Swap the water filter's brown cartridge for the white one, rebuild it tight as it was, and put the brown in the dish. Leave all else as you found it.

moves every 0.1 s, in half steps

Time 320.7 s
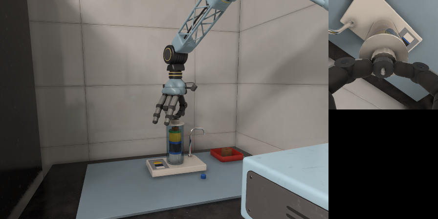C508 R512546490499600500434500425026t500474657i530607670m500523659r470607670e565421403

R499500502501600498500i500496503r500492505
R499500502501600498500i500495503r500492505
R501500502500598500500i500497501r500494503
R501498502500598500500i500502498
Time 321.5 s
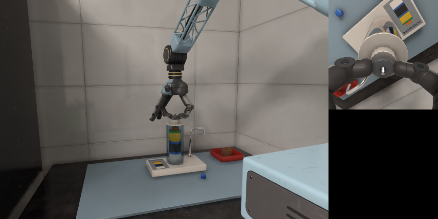C508 R511546490500600501410500543026t500474657i530601674m500523659r470596676e550419397

R502500501498600499500
R502500501500600500500
R504500501500600500500
R502500501500600500500
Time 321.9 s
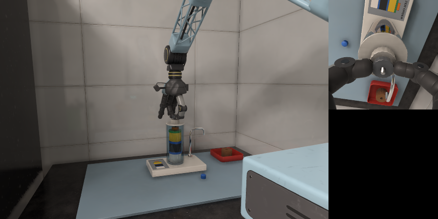C508 R511546490500600500467500594026t500474657i530601674m500523659r470596676e542420393

R502500501498600499500
R502500501498600499500
R502500499500600500500
R502500499501600498500
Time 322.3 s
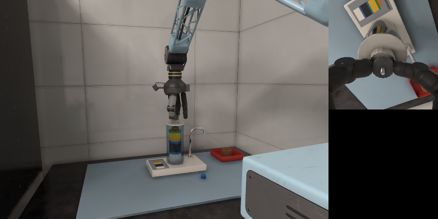C508 R511546490500600500536500593026t500474657i530601674m500523659r470596676e535422391

R502500499500600500500
R502500499500598500500
R503500497500598500500e459516483
R501500498498600499500
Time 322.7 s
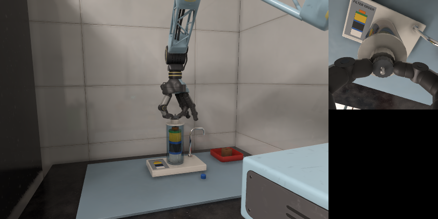C508 R512546490500600500587500549026t500474658i530601674m500523659r470596676e528424388

R501500498500600500500
R501500498500600500500
R501500496500590500500
R501500498500558500500
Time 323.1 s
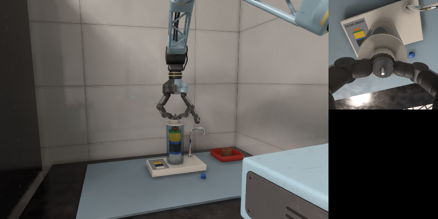C508 R512546490500600500600500492026t500474658i530601674m500523659r470596676e521428385

hold
hold
Ri500506497m500487494r500499500
R499500498500496500500t500504498i500503498m500493497
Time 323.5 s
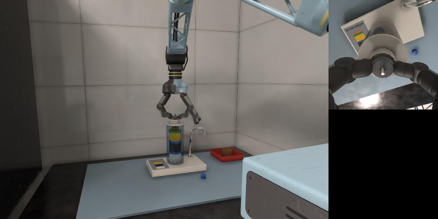C508 R512546490500600500598500481026t500474658i530604673m500523659r470595676e520428385

R499500498500494500500t500499500i500499500m500499500r500501500
R499500498500492500500i500496502m500501500r500501500
R499500498500490500500t500499500i500495503
R501500498500480500500t500499500i500497502
